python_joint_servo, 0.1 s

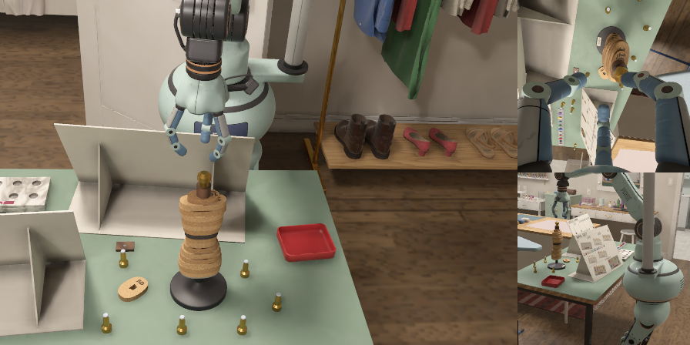R joints 9 29 71 1 75 8, 565 -87 345, 0 0 -100, 95 -31 0, 50, tips 0 -33 147, 29 17 147, -29 17 147. Torso joints 310. Base. Camera 1527 -155 991, -80 15 -58, 12 99 9
arm.servo_j([0.159, 0.501, 1.239, 0.019, 1.313, 0.147])
arm.gripper.move(0.050)
arm.move_thumb(0.000, -0.033, 0.147)
arm.move_index(0.029, 0.017, 0.147)
arm.move_middle(-0.029, 0.017, 0.147)
torso.move(0.310)
base.move(0.000, 0.000, 0.000)

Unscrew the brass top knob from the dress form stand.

arm.servo_j([0.145, 0.562, 1.146, 0.019, 1.333, 0.142])
